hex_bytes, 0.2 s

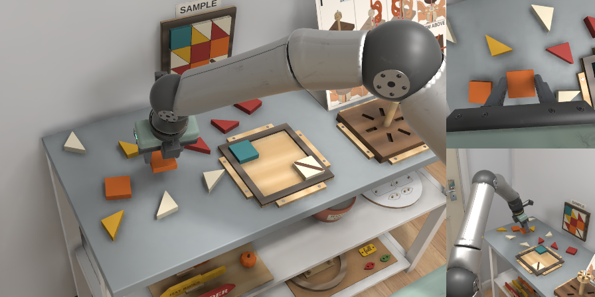R -62 764 742, -11 94 33, 94 0 33, 49. Camera 823, 6 70 71, 100 -8 0

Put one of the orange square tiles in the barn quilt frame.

7E29B07E481D8027BB9CA
